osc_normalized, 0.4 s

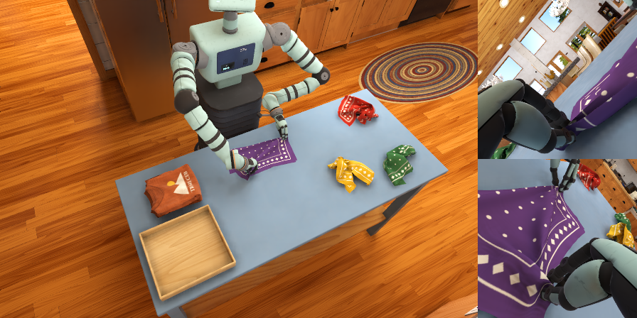R 516 -116 871, 0 1 -100, -5 100 1, 0, tips 13 31 105, 19 41 105, 2 41 105. L 405 127 865, 59 1 -81, -81 -1 -59, 0, tips 13 -28 105, 18 -40 105, 7 -41 106. Base. Camera 1184 -519 2098, -50 26 -82, 42 91 3

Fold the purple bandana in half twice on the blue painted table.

[-0.028, 0.001, 0.112, -0.012, 0.006, -0.001, 1.00, 0.000, 0.000, 0.000, 0.000, 0.000, 0.000, 0.000, 0.000, 0.000, 0.000, 0.000, 0.000, 0.000, 0.000, 0.000, 1.00, 0.000, 0.000, 0.000, 0.000, 0.000, 0.000, 0.000, 0.000, 0.000, 0.000, 0.000, 0.000]
